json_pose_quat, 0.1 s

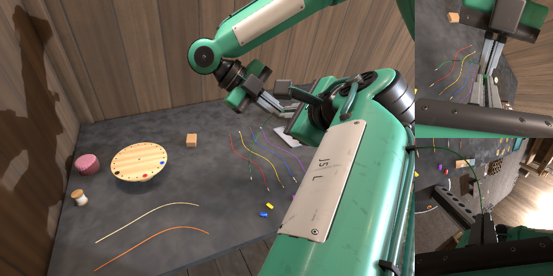R 409 -418 289, -83 2 -56, -44 -63 64, 2. L 394 -395 302, 33 -78 -53, -38 -62 69, 5. Camera 467 25 540, 20 -77 -61, -97 -24 -2
{"right": {"position": [0.409, -0.418, 0.289], "rotation": [0.197, 0.794, -0.385, -0.428], "gripper": 0.002}, "left": {"position": [0.394, -0.395, 0.302], "rotation": [0.423, 0.868, -0.101, 0.238], "gripper": 0.005}}

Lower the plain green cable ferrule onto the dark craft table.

{"right": {"position": [0.408, -0.418, 0.290], "rotation": [0.198, 0.794, -0.385, -0.427], "gripper": 0.000}, "left": {"position": [0.394, -0.395, 0.303], "rotation": [0.346, 0.817, -0.314, 0.338], "gripper": 0.000}}
